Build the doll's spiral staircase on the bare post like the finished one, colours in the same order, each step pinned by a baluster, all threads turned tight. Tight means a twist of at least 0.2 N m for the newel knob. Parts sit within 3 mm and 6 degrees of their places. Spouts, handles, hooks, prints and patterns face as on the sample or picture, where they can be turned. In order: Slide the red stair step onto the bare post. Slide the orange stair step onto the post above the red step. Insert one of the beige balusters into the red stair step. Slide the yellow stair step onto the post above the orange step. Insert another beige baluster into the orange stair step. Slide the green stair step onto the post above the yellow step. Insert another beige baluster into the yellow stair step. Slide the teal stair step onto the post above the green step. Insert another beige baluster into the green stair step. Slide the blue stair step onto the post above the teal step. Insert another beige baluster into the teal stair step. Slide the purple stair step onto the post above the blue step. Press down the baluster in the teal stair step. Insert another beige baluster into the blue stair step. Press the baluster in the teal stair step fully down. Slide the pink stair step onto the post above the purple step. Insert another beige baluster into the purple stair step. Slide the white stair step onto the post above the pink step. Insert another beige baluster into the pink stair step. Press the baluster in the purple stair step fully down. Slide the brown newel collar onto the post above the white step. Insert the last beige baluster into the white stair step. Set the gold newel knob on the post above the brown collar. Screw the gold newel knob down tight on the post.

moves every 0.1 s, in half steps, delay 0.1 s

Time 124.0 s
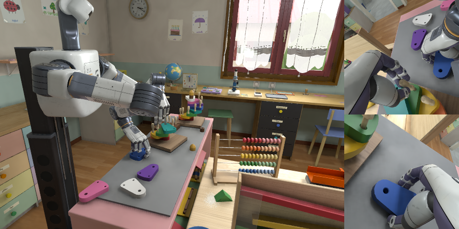C518 R464623476500600500585500447058t515510625i523584626m507581626r490540566l478539559e480545424 L484591499499600495478505597010t515466624i525439626m506443624r490457556l478458551e451576594

Rt500499500i500496500m500500499 L501454492502500501500t500504500i499496500m500494501r500502506l500502504
Ri500496500 L502456484506500500500i499500500r500501504l501502506
Ri500496500 L504476472509500499500r500500503
Ri500495500 L505502468509500499500r500500502l501500504
Ri500495500 L504518478r500500502l500500502
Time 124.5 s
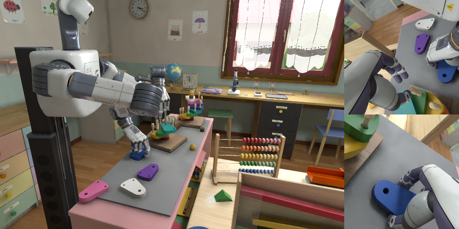C518 R464623476500600500585500447056t515509625i523579626m507581625r490540566l478539559e480545424 L484583495500600499478501597021t515471624i524435625m506435625r490460562l479461557e459573588

Rt500501500i500499500 L500526494r500500502l500500502
Rt500509500i500497499m500496500r500500499l501500499 L501530504r500500502
Rt501518498i500493498m500493499r500500497l501500497 L499534508r500500502
Rt501522497i499490498m500491498 L499534504t500502501
Rt501520497r500500497 L498530499t500505502r500500501
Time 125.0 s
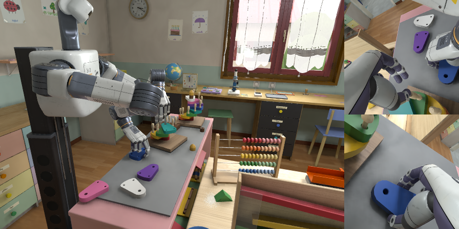C518 R464623476500600500585500447052t515511625i524577625m507580625r490540564l479540557e480545424 L484588494500600500477500597017t514467623i524435625m506435625r490460565l478461559e458575588

Rt501521497i499487498m499489498r500500497l501500498 L502528501t501508503
Rl501501498 L505530504t501510503
Rr500500497l500501498 L502534505t501511503
Rr500500497l500500498 L501536504t500513503
R504500499499500502500 L499532504t500514504
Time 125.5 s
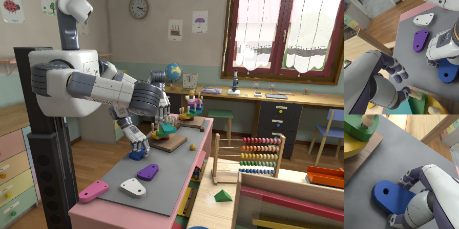C518 R463623476501600500585500447051t515512624i524576625m506579625r490540560l479540554e480545424 L485589494501600500477500597015t516464622i524435625m506435625r490460566l479461559e458575588

R504492499499498502500i499488498r500501498l500501498 L499524504t499516504
R506464500500494500500 L499504504t499517504
R508432503500484500500e505442491 L500480506t500518504
R511400510498460499500r499501499l500501499e506402479 L493460519t500516503e503490503
R515378516498436499500e495372460 L481446536t501500500e497476526
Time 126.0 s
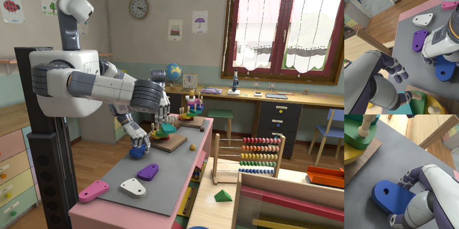C518 R465614477500600500589500455051t515512625i524576625m506579625r490541558l478541552e481534422 L484586494500600501478499597030t515480626i524435625m506435625r490460566l479461559e459574588

R527366527498418499500e479358433 L466456564t500491498
R538368535498410499500r500501499l500500499e460366411 L459472590t500490498
R553376547498408499500e448388409 L459496615t500493499
R566384558498406499500e445416417 L465514628
R581400571498406499500e459448449 L486528627
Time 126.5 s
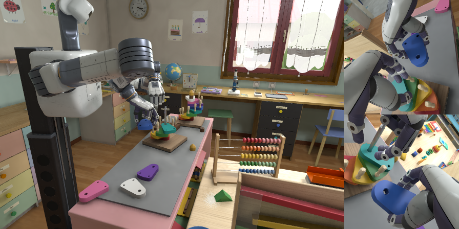C518 R474582485501600498596499527051t515512625i524576625m506579625r490542556l478542551e471503402 L476579516500600500477500597023t515473625i524435625m506435625r490460566l479461559e441566610

R589418579498408499500e474454484 L514538615
R595444579498418499500e498480516 L550546605
R593468574500432500500e519510536 L578552598
R572498560500456500500e527528537 L599556586
R552516540502478501500e524528534 L603556573
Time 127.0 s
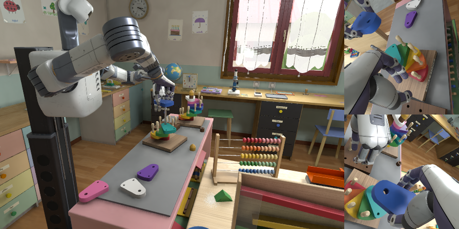C518 R495565504504600497555500583051t515512625i524576625m506579625r490542556l478542551e471500406 L485590544500600500477500597022t515472625i524435625m506435625r490460566l479461559e424559621

R527522520 L589550555
R510516508 L566538536
R500510500 L538524518
L519512507
hold
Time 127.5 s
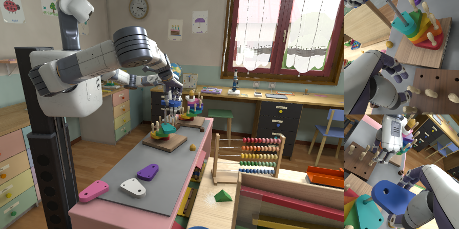C518 R500569508504600498550500586051t515512625i524576625m506579625r490542556l478542551e473503408 L502600555499600500478500597022t515472625i524435625m506435625r490460566l479461559e430564617

L500502500
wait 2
L500500500
hold
R500498500 L500498500
R501484492 L487488493
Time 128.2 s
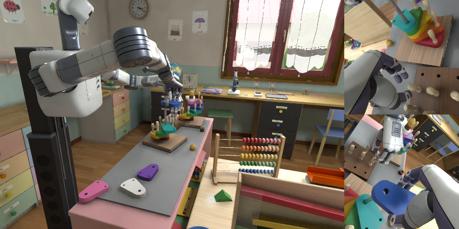C518 R500569508503600498551500586051t515512625i524576625m506579625r490542556l478542551e473503408 L503600555500600500478500597022t515472625i524435625m506435625r490460566l479461559e430564617

R502462475 L466470482
R504442448 L436456464
R506430419501500503500 L410448444
R507430396502500505500e451494410 L397448427
R510438389502500505500e446500408 L398452412
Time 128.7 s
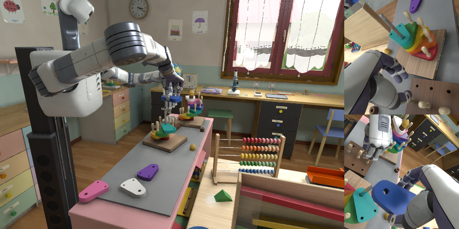C518 R501557496503600498551500586051t515512625i524576625m506579625r490542556l478542551e466500393 L488591546500600500478500597022t515472625i524435625m506435625r490460566l479461559e424559621

R510456402 L420458403
R508472424501500503500 L448462396
R506488453 L479470386
R504500478 L509476374
R503504492 L530486368
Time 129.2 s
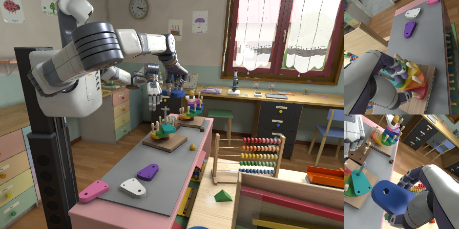C518 R503548477501600500551500586051t515512625i524576625m506579625r490542556l478542551e457503380 L474581520500600500478500597022t515472625i524435625m506435625r490460566l479461559e443568608

L544498378
L541514402
L531526432
R499498502 L517530464
L509522486
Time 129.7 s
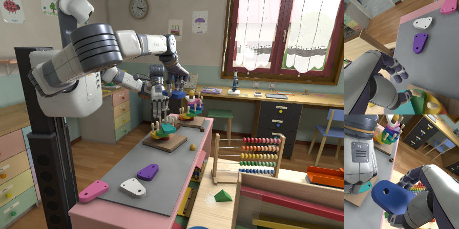C518 R503549476500600500551500586051t515512625i524576625m506579625r490542556l478542551e457503380 L483583494500600501478499597022t515472625i524435625m506435625r490460566l479461559e460574587

L503514497
hold
L499502502
hold
hold
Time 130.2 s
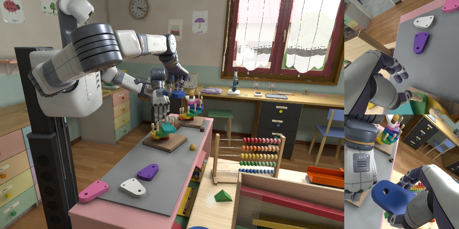C518 R503549476500600500551500586051t515512625i524576625m506579625r490542556l478542551e457503380 L484586494500600500478500597022t515472625i524435625m506435625r490460566l479461559e459574587

L502514501
L502526501
L503526503
L502516505
L501520503t499501500
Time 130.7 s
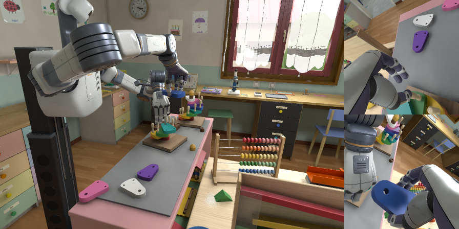C518 R503549476501600500551500586051t515512625i524576625m506579625r490542556l478542551e457503380 L484588494500600500477500597020t516469624i524435625m506435625r490460566l479461559e458575588

L500524500500502500500t499502500
L502530501t499504500
L506532502t498506501
L505536504
L501534503t499509503
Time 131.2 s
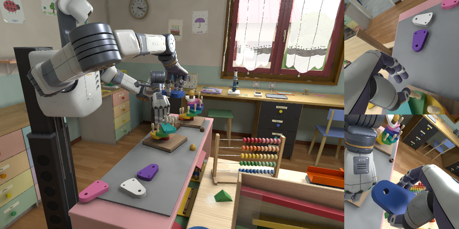C518 R503549476500600500551500586051t515512625i524576625m506579625r490542556l478542551e457503380 L484591494501600500478500598017t515467622i524435625m506435625r490460566l479461559e457576588

L499520504
L499514502t498510504
L501500503t499511504
L503486503t499512503
L503482503t499511502
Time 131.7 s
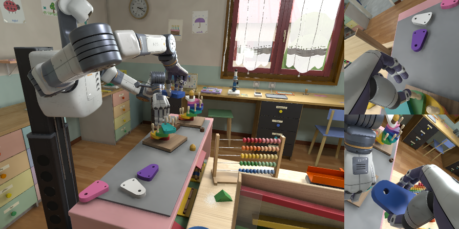C518 R503549476500600500551500586051t515512625i524576625m506579625r490542556l478542551e457503380 L484589494500600501478499598025t514475626i524435625m506435625r490460566l479461559e457576588

Rt502521497i498488498m501489497r500501500 L500482500t500499499
Lt501495499
L498496499t501494499
hold
Lt500498499
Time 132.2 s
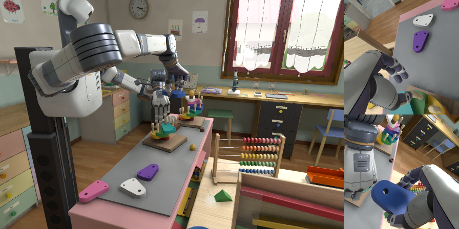C518 R503549476500600500551500586051t516511625i523576625m508579625r490543556l478542551e457503380 L484587494500600500478500598023t515473625i524435625m506435625r490460566l479461559e458575588

hold
hold
R498498499 L500498500
R499496508 L495488509
R498494525 L487470525
R496506554498498499500e526484541 L474462554
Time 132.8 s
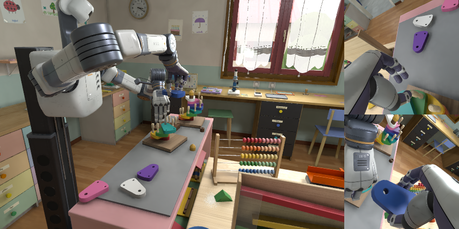C518 R503548478500600500551500586051t516511625i523576625m508579625r490543556l478542551e458502382 L483584496500600500478500598022t515472624i524435625m506435625r490460566l479461559e458573590

R494530581e539484563 L459468590
R491556603497498497500e549490581 L454482617
R489574613498498495500e554500594 L462496631
R491574601498498495500e548506592 L483508630
R494566576 L509516618
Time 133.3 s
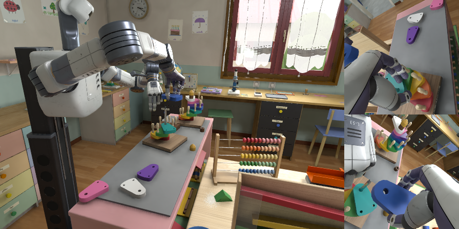C518 R501562502503600497549501587051t516511625i523576625m508579625r490543556l478542551e470501402 L474580525501600500478500598022t515472624i524435625m506435625r490460566l479461559e435563615

R496546547499500497500 L543524605
R497528520 L574534597
R500512506 L597544590
R502504501 L608554577
L594558557
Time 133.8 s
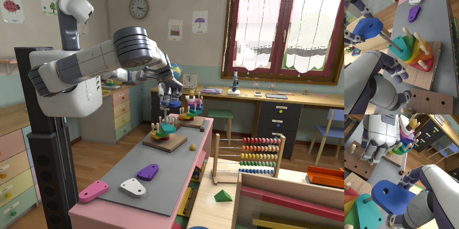C518 R500569509504600497549501587051t516511625i523576625m508579625r490543556l478542551e473503409 L493590549500600499478501598022t515472624i524435625m506435625r490460566l479461559e427560620

L569558538
L538546518
L516530508
L504514501
L500506500
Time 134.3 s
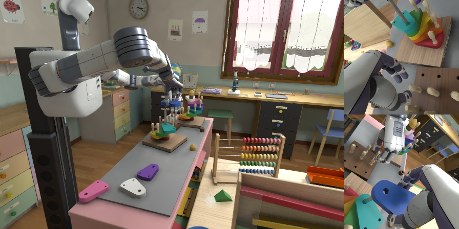C518 R500569509504600497549501587051t516511625i523576625m508579625r490543556l478542551e473503409 L502600555500600500478500598022t515472624i524435625m506435625r490460566l479461559e430564617

hold
hold
hold
R500504500 L500506500
R500508500 L500514500
R500516500t500522497i499489499m499490498 L501530498
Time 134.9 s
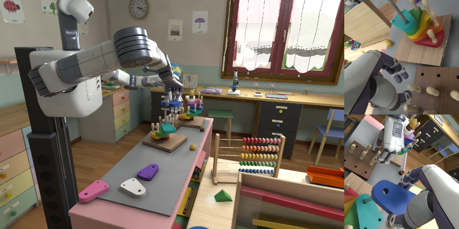C518 R500570509504600497549501587051t516511625i523576625m508579625r490543556l478542551e473503409 L502601555500600500478500598022t515472624i524435625m506435625r490460566l479461559e430565617

R499522502 L503538499
R499528502 L500534500
R500530500 L500522500
R499522497 L500510500
R498514499
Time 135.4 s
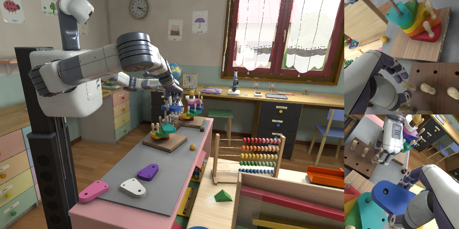C518 R500576509504600497549501587051t515512625i523577626m507579625r490543556l478542551e475506409 L503608555500600500478500598022t515472624i524435625m506435625r490460566l479461559e429567616

R500506500
hold
hold
hold
R501504498
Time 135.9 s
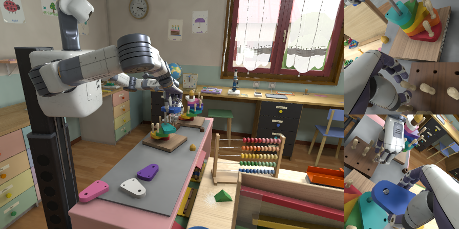C518 R500577509504600497549501587051t515512625i523577626m507579625r490543556l478542551e475507410 L503608555500600500478500598022t515472624i524435625m506435625r490460566l479461559e429567616

R501510498e501498504
R500524500
R500540500
R500554500
R501558498
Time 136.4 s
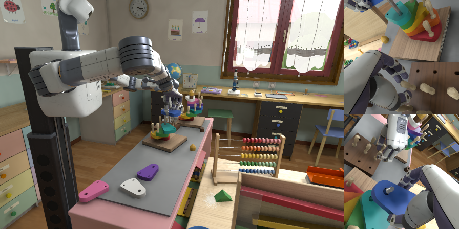C518 R500584509504600497549501587051t515512625i523577626m507579625r490543556l478542551e476511411 L503608555500600500478500598022t515472624i524435625m506435625r490460566l479461559e429567616

R500554500
R500546500
R500536500e505520504
R500528500e503512503
R500518500e502508501
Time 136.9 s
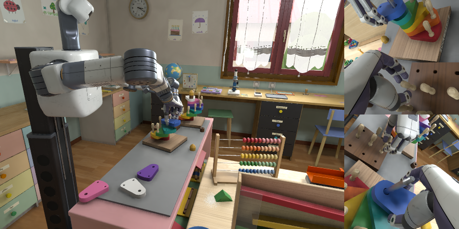C518 R500595509504600497549501587051t515512625i523577626m507579625r490543556l478542551e478517412 L503608555500600500478500598022t515472624i524435625m506435625r490460566l479461559e429567616

R500510500e501504498
hold
hold
hold
Rt501511499i500494499m499494499 L500500500500498500500t500496500i500505500m500505500
R500500500500502500500t501500500i500500501m500499500
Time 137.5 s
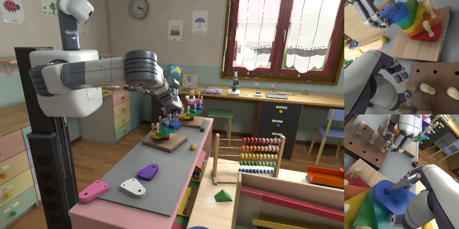C518 R500597509504600497549501587051t515512625i523577626m507579625r490543556l478542551e478518412 L503608555500600500478500598022t515472624i524435625m506435625r490460566l479461559e429567616

Rt500498500i500502500m500502500 Li500505500m500505500
Rt500496500i500504500m500504500 L500500500500498500500t500496500i500505500m500505500
R500496500t499493500i500512499m500509500r500499502l500499501 Li500505500m500505500
R501490498i500510499m500507500r500500504l501497503 Lt500497500i500505500m500505500
R498478495500502500500t500498500m500504500r500499504l500499504 L500496500t500501500i500505500m500506500
